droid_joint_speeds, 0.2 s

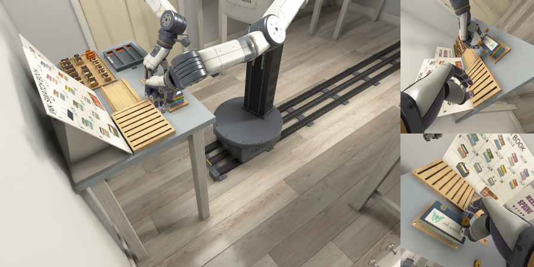R joints 97 17 -108 94 57 -74 97, 599 -16 870, 0 -1 -100, 98 -17 0, 28, tips 15 25 124, 24 68 125, 6 68 125, -10 40 62, -22 39 56. L joints 78 15 -37 28 85 -91 -101, 731 169 938, 27 -17 -95, 23 97 -11, 13, tips 15 -33 125, 24 -60 125, 7 -61 126, -10 -40 66, -21 -39 60. Torso joints 624. Base. Camera 1077 716 1467, -46 -51 -72, -69 72 -6

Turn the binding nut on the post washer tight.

[0.08, 0.49, -0.13, 0.15, 0.20, 1.46, -1.94, 0.71, 0.000, 0.000, 0.000, 0.000, 0.000, 0.000, 0.000, 0.000, 0.000, 0.000, 0.000, 0.000, 0.003, -0.001, 0.005, 0.01, 0.00, 0.00, 0.00, 0.00, -0.01, 0.00, 0.86, 0.000, 0.000, 0.000, 0.000, 0.000, 0.000, 0.000, 0.000, 0.000, 0.000, 0.000, 0.000, 0.000, 0.000, 0.000, -0.004, 0.000, 0.000, 0.00]
